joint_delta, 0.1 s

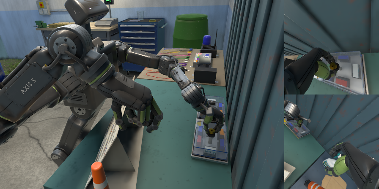R joints 131 83 -91 101 100 -91 6, 403 -420 382, 0 0 -100, 97 26 0, 46, tips 15 16 124, 24 77 126, 6 77 125, -10 40 66, -21 39 59. L joints 80 -1 -87 63 43 -93 98, 595 -20 94, 0 0 -100, -83 -55 0, 24, tips 15 -27 124, 24 -65 126, 6 -67 125, -10 -40 66, -22 -39 60. Torso joints 464. Base. Camera 543 -759 660, -30 83 -48, 95 31 -5

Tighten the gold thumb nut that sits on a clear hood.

R500500500501500500501500t500499500i500500500r500500500l500500500 L499523498532499526463496t500501500i499504500m500504500r500500500l500500500 B500500500
